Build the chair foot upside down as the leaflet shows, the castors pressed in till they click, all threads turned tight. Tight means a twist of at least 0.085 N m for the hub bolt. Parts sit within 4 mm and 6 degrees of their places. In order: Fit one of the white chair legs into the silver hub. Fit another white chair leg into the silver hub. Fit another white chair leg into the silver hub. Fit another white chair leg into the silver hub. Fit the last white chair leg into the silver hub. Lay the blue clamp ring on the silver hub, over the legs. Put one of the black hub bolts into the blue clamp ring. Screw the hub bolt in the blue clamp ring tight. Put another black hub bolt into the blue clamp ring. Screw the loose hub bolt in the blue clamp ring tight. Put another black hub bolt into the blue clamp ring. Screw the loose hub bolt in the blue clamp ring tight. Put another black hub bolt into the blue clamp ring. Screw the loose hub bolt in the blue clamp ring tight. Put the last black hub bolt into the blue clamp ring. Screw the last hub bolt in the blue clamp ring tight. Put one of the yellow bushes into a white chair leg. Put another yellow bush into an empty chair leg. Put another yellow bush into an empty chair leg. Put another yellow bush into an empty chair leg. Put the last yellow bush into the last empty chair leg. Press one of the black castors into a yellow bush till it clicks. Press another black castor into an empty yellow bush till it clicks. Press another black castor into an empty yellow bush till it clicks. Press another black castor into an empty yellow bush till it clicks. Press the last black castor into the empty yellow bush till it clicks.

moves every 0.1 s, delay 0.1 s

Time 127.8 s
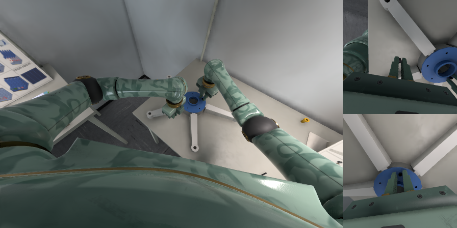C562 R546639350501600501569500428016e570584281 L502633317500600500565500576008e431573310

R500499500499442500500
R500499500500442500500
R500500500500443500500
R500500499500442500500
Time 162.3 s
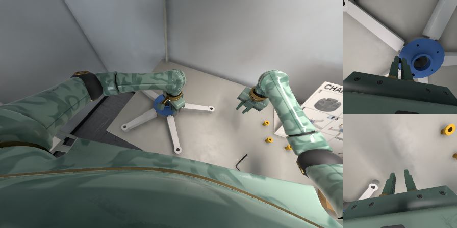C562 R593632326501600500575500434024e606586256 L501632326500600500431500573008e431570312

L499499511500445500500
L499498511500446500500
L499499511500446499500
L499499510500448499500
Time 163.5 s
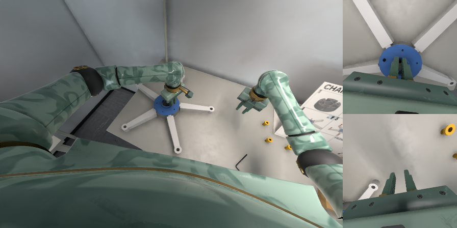C562 R593632327501600500575500434024e606586256 L501631336500600500428500431008e432567314

hold
L503505494
L507510488500500501500
L507510488
L504506493
L502505496
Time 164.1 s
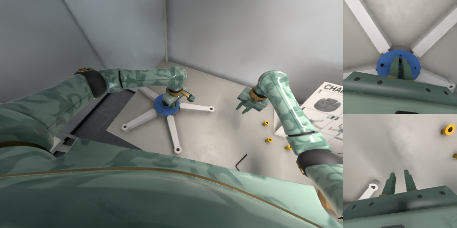C562 R593632327501600500575500434024e606586256 L503635332499600500428499431008e434569314

L501506498
L500506499
L500505499
hold
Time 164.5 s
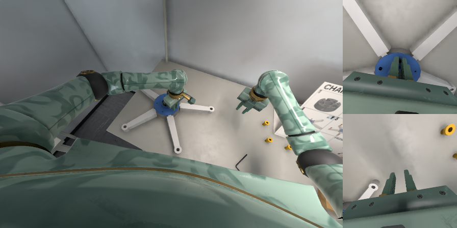C562 R593632327501600500575500434024e606586256 L503637331499600500427499431008e435570313

hold
hold
L500499500
L499495500
L498491502
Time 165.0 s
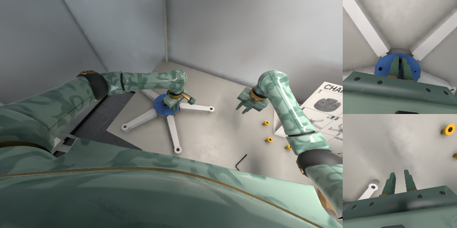C562 R593632327501600500575500434024e606586256 L503637331499600500427499431008e435570313

L496489503
L494491505
L493493507
L496496505500500501500
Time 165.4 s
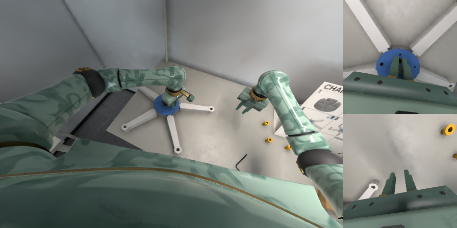C562 R593632327501600500575500434024e606586256 L501633333499600500427499431008e433568314

hold
hold
hold
hold
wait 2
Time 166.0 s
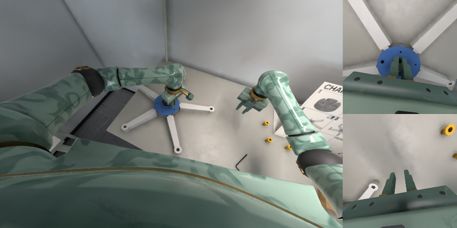C562 R593632327501600500575500434024e606586256 L501633334498600500428499431008e433567314

L503503496
L506507493500500499500
L506508493
L504505496
L501504498
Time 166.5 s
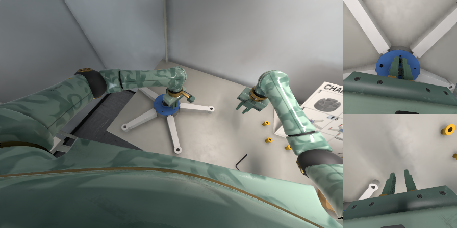C562 R593632327501600500575500434024e606586256 L503635332499600500428499431008e434569313

L500505499
L500505499
L500504499
L500503500
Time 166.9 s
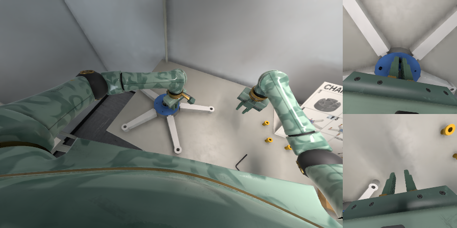C562 R593632327501600500575500434024e606586256 L503637332499600500427499431008e435570313

L500501500
hold
hold
L499502500
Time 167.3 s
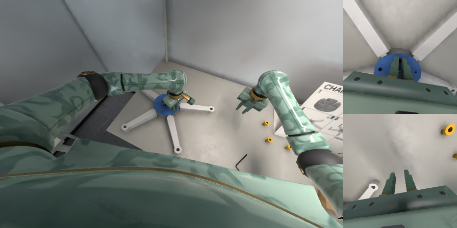C562 R593632327501600500575500434024e606586256 L503638331499600500428499431008e435570313

L499504500
hold
hold
L499501499500523500500
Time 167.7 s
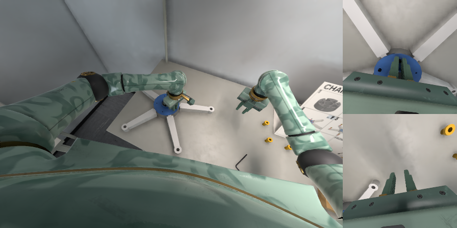C562 R593632327501600500575500434024e606586256 L503639332499600500428499431008e435571312

L499501499500547500500
L499501499500558500500
L499501499500560500500
L499501500499560500500
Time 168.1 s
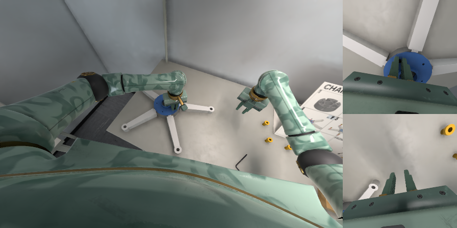C562 R593632327501600500575500434024e606586256 L503639332499600500401499488008e435571312

L499501500499559500500
L498501500500559500500
L498501500500559500500
L498501500500559500500
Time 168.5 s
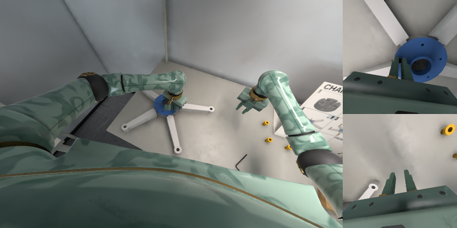C562 R593632327501600500575500434024e606586256 L503639332499600500433500574008e435571312

L499501500500559500500
L499501500500559500500
L499501501500559500500
L499501501500559500500
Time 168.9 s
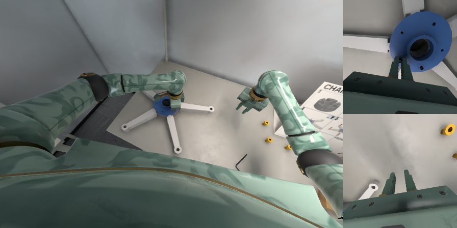C562 R593632327501600500575500434024e606586256 L503639332499600500501500600008e435571312

L499501501500559500500
L499501501500560500500
L499501501500559500500
L499501501500558500500
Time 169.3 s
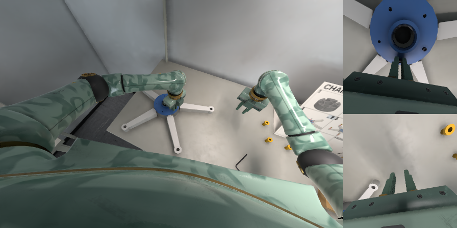C562 R593632327501600501575500434024e606586256 L503639332499600499583501556008e435572312

L500501501500558500500
L500501501500559499500
L500501501500559499500
L500501500500559499500
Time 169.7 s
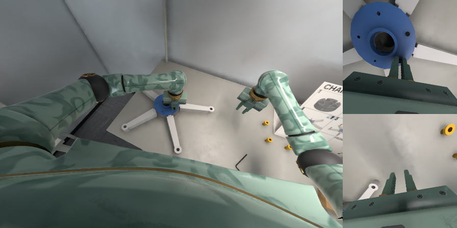C562 R593632327501600501575500434024e606586256 L503639332499600499599501486008e435572312

L500501500500560500500
L500501500500559500500
L500501500500558499500
L500501500500558499500
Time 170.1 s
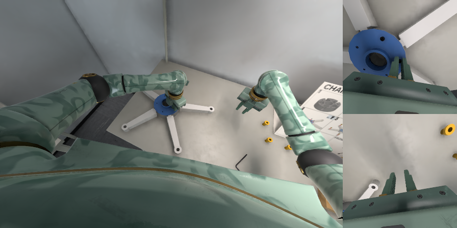C562 R593632327501600501575500434024e606586256 L503639332499600499545500410008e436572312

L500501500500555499500
L500501500500535500500
L500501500500514500510
L500501500500503500508
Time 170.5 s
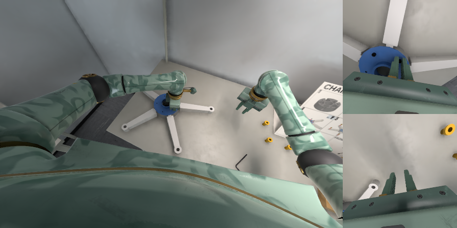C562 R593632327501600501575500434024e606586256 L503639332499600500493500400019e436572312

hold
hold
L500499499500495500500
L499498500500475500500
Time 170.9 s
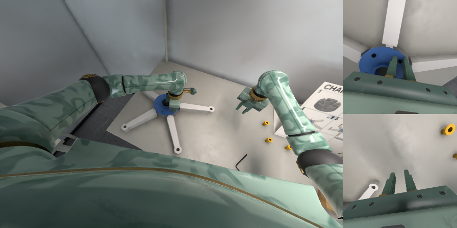C562 R593632327501600500575500434024e606586256 L503640332499600499495499400016e436572312

L499497500500453500500
L499498500500442500500
L499499499500440500500
L500499499500439501500
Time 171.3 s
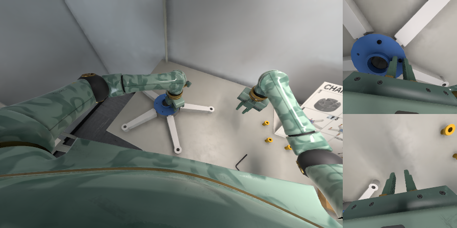C562 R593632327501600500575500434024e606586256 L503639332499600499556500417016e435572312

L500499500500439501500
L500500500501439501500
L500500499501440500500
L500500499500440500500e500503499
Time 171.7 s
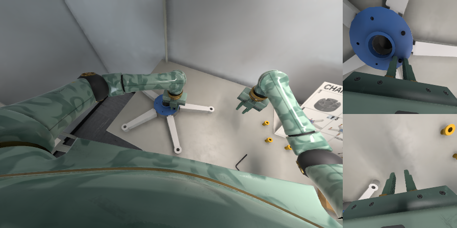C562 R593632327501600500575500434024e606586256 L503639332499600500600501491016e435571312

L499500500500439500500
L499500500500438501500
L500499500500439501500
L500499499500440500500
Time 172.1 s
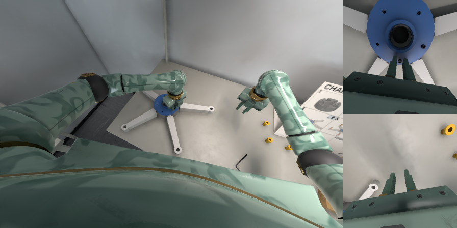C562 R593632326501600500575500434024e606586256 L503639332499600500562501579016e435571312

L500500499500440500500
L500500500500440501500
L500500500500439501500
L500499499500439500500
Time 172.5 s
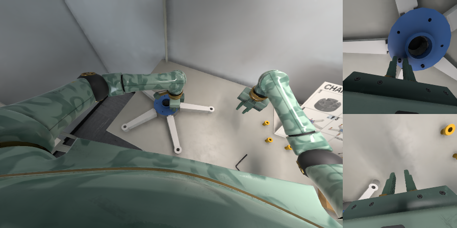C562 R593632326501600500575500434024e606586256 L503639332499600500479500598016e435571312

L500499499500439500500
L500499500500439500500
L500500500500439500500
L500500500500439500500
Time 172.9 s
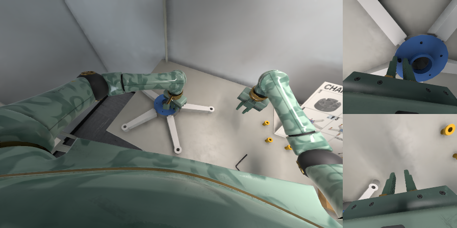C562 R593632326501600500575500434024e606586256 L503639332499600500411500546016e435571313

L499499500500440501500
L499499500500440501500
L500500499500440500500
L500500499500439500500
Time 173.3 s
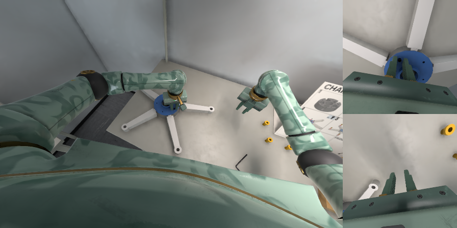C562 R593632326501600500575500434024e606586256 L503639332499600499404499471016e435570313

L500499499500443500500
L500499500501463500500
hold
L500500500500498500500
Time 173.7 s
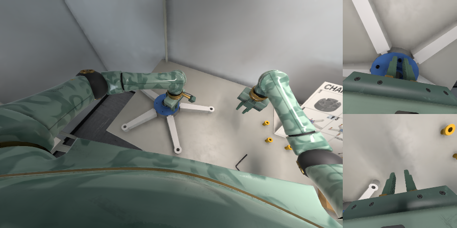C562 R593632326501600500575500434024e606586256 L503639332499600500441500419016e435569313

hold
hold
L500499499500500500484
hold
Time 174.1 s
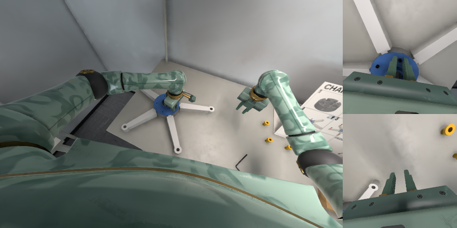C562 R593632326501600500575500434024e606586256 L503639332499600500442499419016e435569313

hold
hold
L500500500500505500500
L500500500500525500500
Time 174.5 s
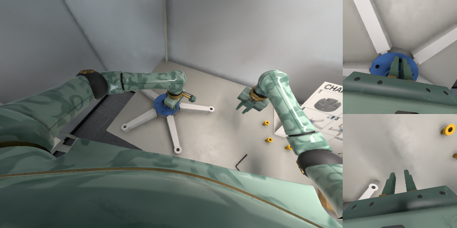C562 R593632326501600500575500434024e606586256 L503639332499600499441499419009e435569313

L500500500500547500500
L500500500500557500500
L499500500500559500500
L499500500500561499500
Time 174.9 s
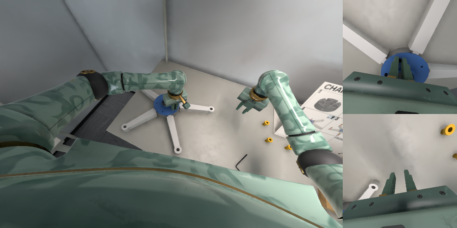C562 R593632327501600500575500434024e606586256 L503639332499600500401499484009e435570313

L499500500500561499500
L499500500500560500500
L499500500500560500500
L499500500500560500500
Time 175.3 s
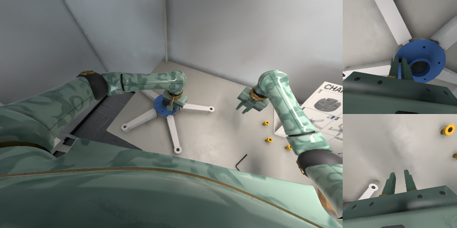C562 R593632327501600500575500434024e606586256 L503639332500600500424500565009e435570313

L499500500500561500500
L499500500500560500500
L499500500500561500500
L499500500500560500500
